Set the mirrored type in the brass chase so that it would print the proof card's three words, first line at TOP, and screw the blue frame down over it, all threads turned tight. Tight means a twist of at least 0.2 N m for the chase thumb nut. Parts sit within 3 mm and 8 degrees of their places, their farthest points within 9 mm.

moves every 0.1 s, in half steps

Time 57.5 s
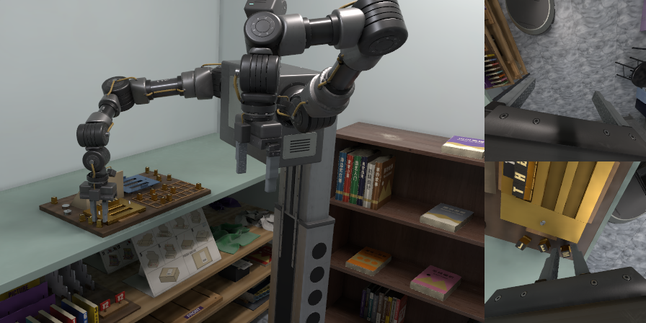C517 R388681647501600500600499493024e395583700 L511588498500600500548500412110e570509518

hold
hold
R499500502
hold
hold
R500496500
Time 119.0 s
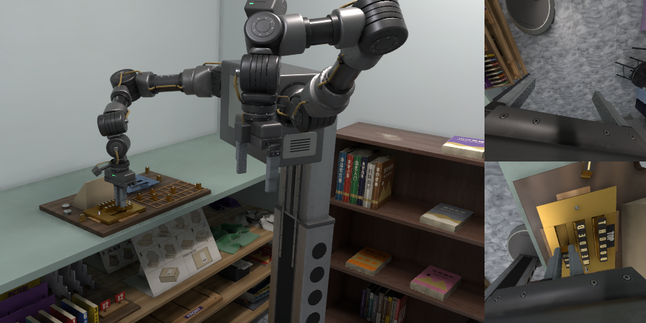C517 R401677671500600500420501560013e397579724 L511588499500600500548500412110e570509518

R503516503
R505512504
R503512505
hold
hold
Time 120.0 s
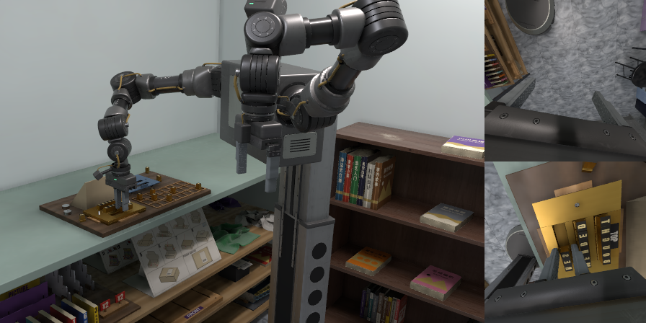C517 R401680671500600500420500560024e397581724 L511588498500600500548500412110e570509518

R501496498
R500474500
R502452509
R506452550500508500500e510460557
R512468598500518500500
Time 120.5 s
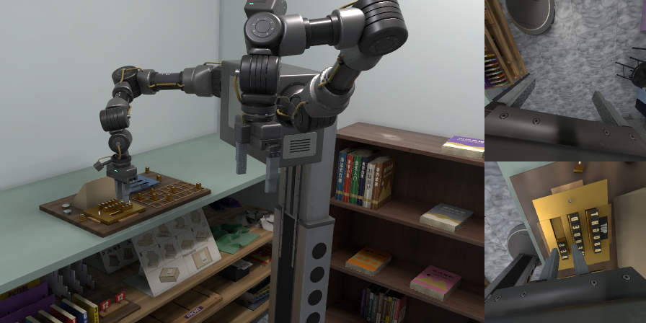C517 R402672677500600500421500562024e398577728 L511589498500600500548500412110e570509518

R517484630500528500500
R518494641500534500500
R518500641500538500500
R515502638500538500500
R512500635500538500500
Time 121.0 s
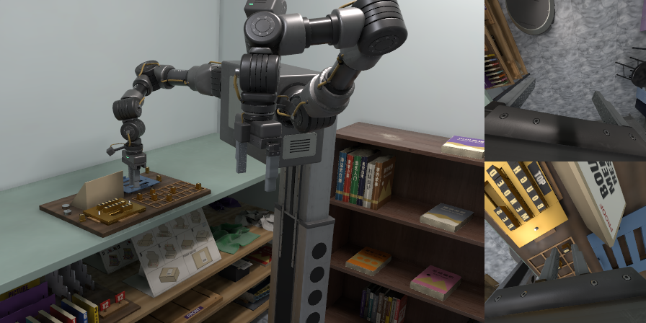C517 R406671710500600500443500582024e413574760 L511588499500600500548500412110e570509518

R507500638500538500500
R502500639500538500500
R495500641501540498500
R492500638501540498500
R489500639502540501500
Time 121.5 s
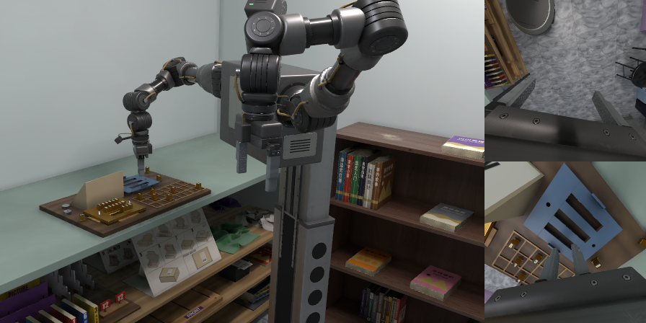C517 R405671744501600499473501596024e437572783 L511588499500600500548500412110e570509518

R490500637502538501500
R489500639502538501500e569498535 Le500498500
R489500639500538500500
R489502634500536500500
R492508625502530501500
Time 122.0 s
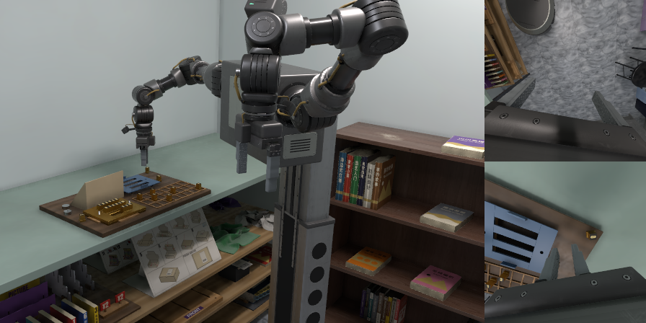C517 R403671777501600499504501600024e452571791 L511588499500600500548500412110e570509518

R491514606502522501500
R494518569
R497518537502504501500
R498512512
hold
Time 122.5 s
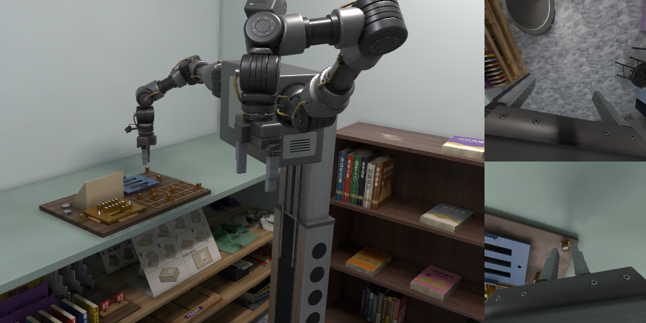C517 R402675790500600500511500599024e452571791 L511588499500600500548500412110e570509518

hold
hold
hold
R501514498
R501528498
R500532500
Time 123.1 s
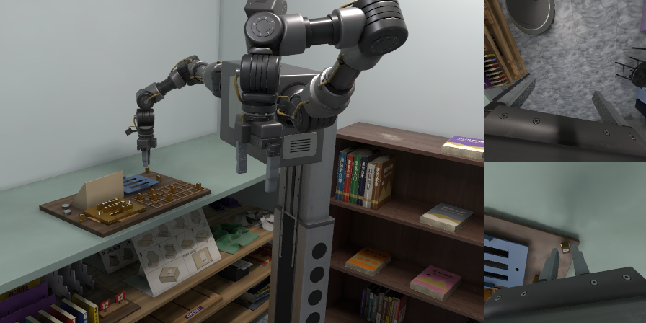C517 R402678790500600500511500599024e451571791 L511588499500600500548500412110e570509518

R498526499
R500518500
R500510500500500500475
hold
hold
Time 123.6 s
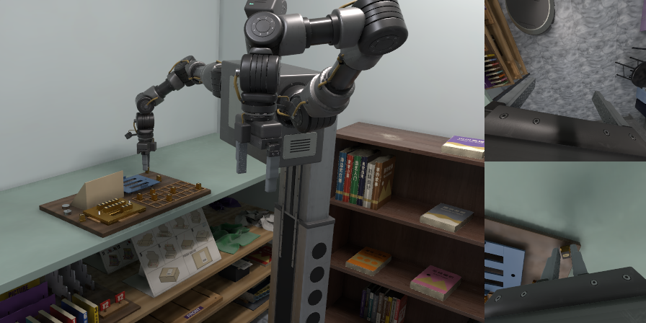C517 R402681790500600500511500599015e448572790 L511588499500600500548500412110e570509518

hold
hold
hold
R500494500
R500472500
R500448492
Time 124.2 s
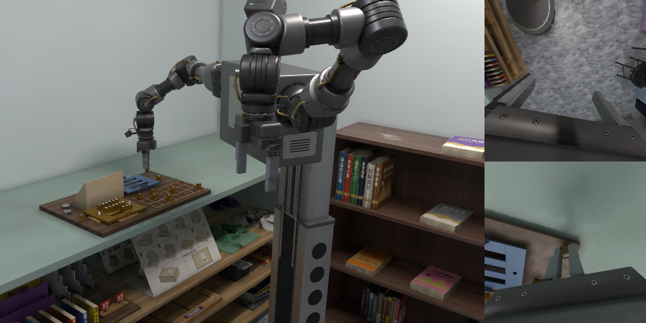C517 R401678790500600500511500599013e450572790 L511588499500600500548500412110e570509518

R502440452500492500500e528498511
R504448409500484500500e515502507
R503468373500474500500
R502486361498466499500
R502498354499462498500
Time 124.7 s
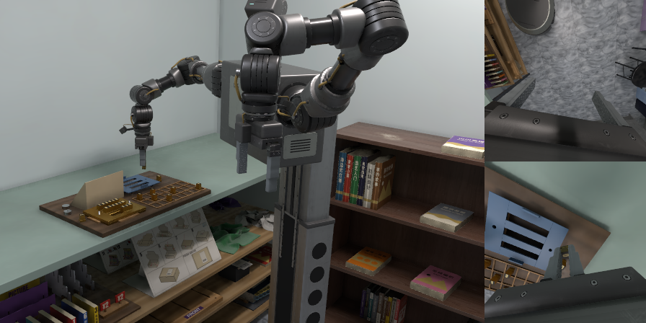C517 R402669765500600500492500600013e450571791 L511588498500600500548500412110e570509518

R503500357498462499500
R503500357500462500500
R503500357500460500500
R502500356498462499500
R500500356498462499500e401504420
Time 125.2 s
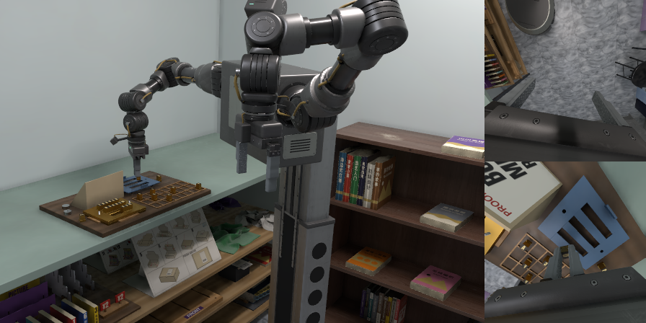C517 R403670730500600500461500592013e431573779 L511588499500600500548500412110e570509518

R495500357498462499500e398504402
R491498357500460500500e397500390
R491500357500462500500
R491498357500462500500
R491500357500462500500
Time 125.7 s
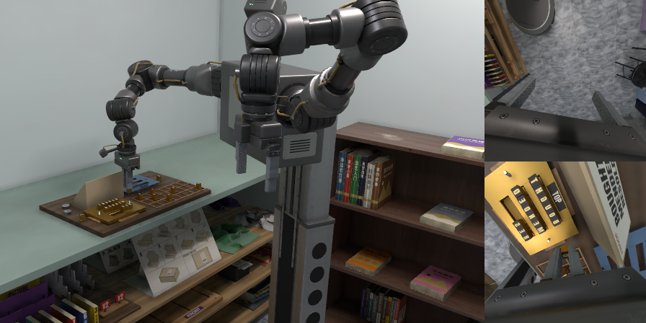C517 R401670695500600500433500574013e407574752 L511588499500600500548500412110e570509519

R490500359498462499500
R489500369498470499500
R490502386498478499500e465498387
R494506423e479500423
R496508459
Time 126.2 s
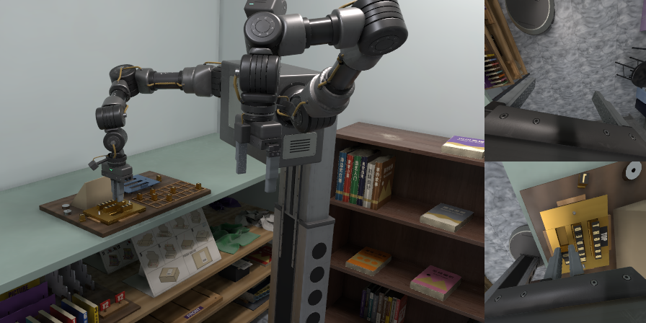C517 R399671668500600500420500560013e396575724 L511588498500600500548500412110e570509518

R500506487
hold
hold
hold
hold
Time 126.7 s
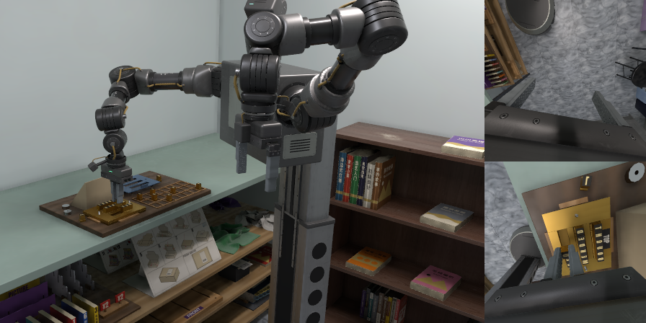C517 R399671668500600500420501560013e396576722 L511588499500600500548500412110e570509518

R500514500
R500526500
R501532502
R499528502
R501524502
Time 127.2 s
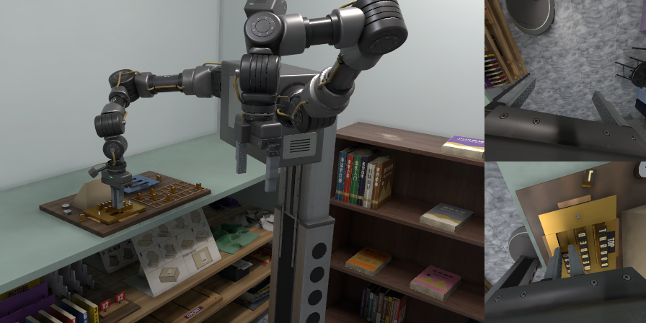C517 R399677668500600500420501560013e396579721 L511588499500600500548500412110e570509518

R503518503
R503512503
R503508503
R501504502
hold
hold
